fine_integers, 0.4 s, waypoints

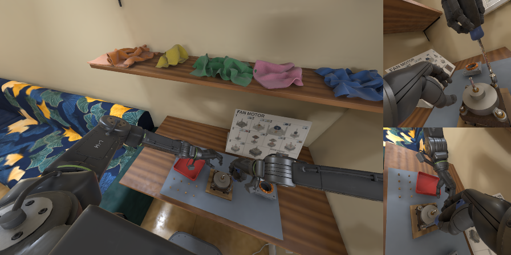R 401 -69 247, -9 -1 -100, 72 69 -7, 21, tips 12 21 104, 21 53 105, 5 56 105, -8 36 47, -18 35 43. L 479 13 151, -1 -51 -86, -53 73 -43, 26, tips 12 -20 104, 20 -59 106, 5 -58 105, -8 -34 55, -18 -33 50. Base. Camera 131 26 754, 66 23 -71, 33 -94 0
40073,-6904,24744,-12095,-28196,721,2061,1229,2143,10431,2056,5340,10504,501,5588,10472,-844,3599,4655,-1820,3506,4276,47861,1264,15083,8009,-27744,7653,2577,1221,-2020,10421,1992,-5871,10563,529,-5843,10513,-847,-3377,5543,-1814,-3308,5025,0,0,0

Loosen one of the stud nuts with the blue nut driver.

40509,-6832,24967,-18835,-24341,143,597,1391,3213,10248,1963,4899,10414,570,5014,10284,-890,3539,4695,-1789,3506,4284,47852,1305,15119,7886,-27770,7638,2591,1232,-2009,10423,2004,-5891,10482,527,-5860,10489,-854,-3388,5458,-1767,-3280,4948,-3,2,3
